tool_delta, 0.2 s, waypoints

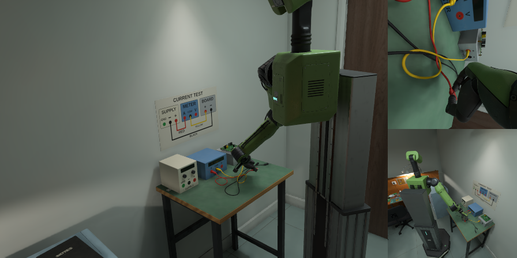R 295 752 1552, 73 67 12, -26 11 96, 2, tips 18 35 106, 19 58 108, 7 44 68, -10 40 60. Base. Camera 801, -2 29 96, 100 8 0

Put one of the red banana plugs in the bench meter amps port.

R530494420481485445498t501505498i500494497m500500495r500501497 B500500500
